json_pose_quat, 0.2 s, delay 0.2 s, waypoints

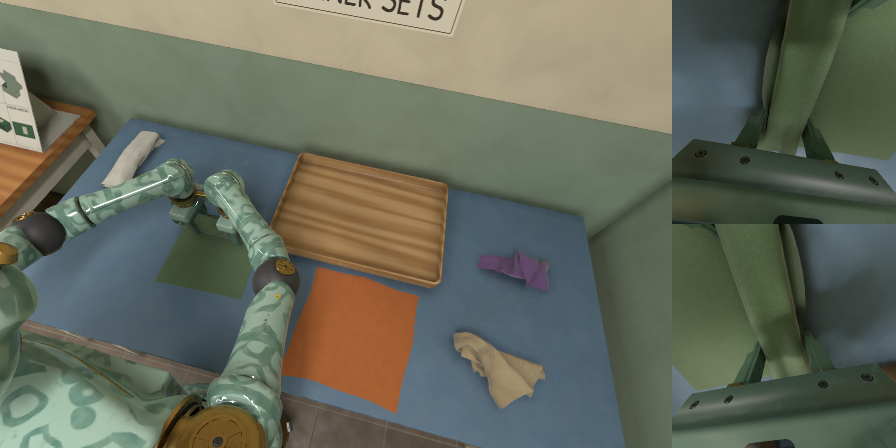R 562 0 16, -1 -1 -100, 100 0 -1, 50. L 563 128 18, 1 -1 -100, -100 0 -1, 49. Base. Camera 136 -342 874, 53 8 -85, 24 -97 5
{"right": {"position": [0.562, 0.000, 0.016], "rotation": [0.001, 0.706, 0.708, -0.009], "gripper": 0.050}, "left": {"position": [0.563, 0.128, 0.018], "rotation": [0.001, 0.708, -0.706, 0.009], "gripper": 0.049}, "base": [0.000, 0.000, 0.000]}

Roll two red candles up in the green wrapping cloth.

{"right": {"position": [0.563, 0.000, 0.016], "rotation": [0.002, 0.707, 0.707, -0.006], "gripper": 0.043}, "left": {"rotation": [-0.001, 0.711, -0.703, 0.009], "gripper": 0.042}, "base": [0.000, 0.001, 0.000]}
